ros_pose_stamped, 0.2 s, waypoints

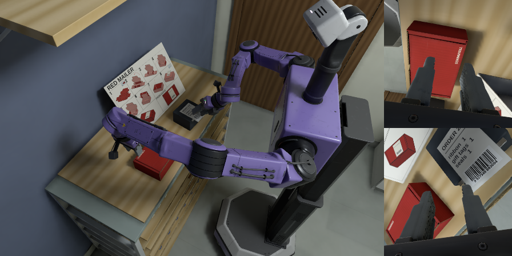R 456 -86 1021, 62 -5 -78, -67 -55 -50, 38. L 625 229 1073, -4 -18 -98, 98 -20 0, 36. Base. Camera 253 736 1927, 17 -61 -77, -95 -30 2
right_pose: {position: {x: 0.4563, y: -0.0858, z: 1.0214}, orientation: {x: -0.827, y: 0.453, z: -0.303, w: 0.136}}
right_gripper: {position: 0.0380}
left_pose: {position: {x: 0.6251, y: 0.2294, z: 1.0728}, orientation: {x: 0.772, y: 0.629, z: -0.074, w: 0.058}}
left_gripper: {position: 0.0357}
base: {forward: 0.0000, left: 0.0000, turn_left: 0.000}

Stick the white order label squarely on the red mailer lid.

right_pose: {position: {x: 0.4522, y: -0.0972, z: 1.0201}, orientation: {x: -0.743, y: 0.611, z: -0.244, w: 0.124}}
left_pose: {position: {x: 0.6552, y: 0.2662, z: 1.1095}, orientation: {x: 0.766, y: 0.630, z: -0.096, w: 0.080}}
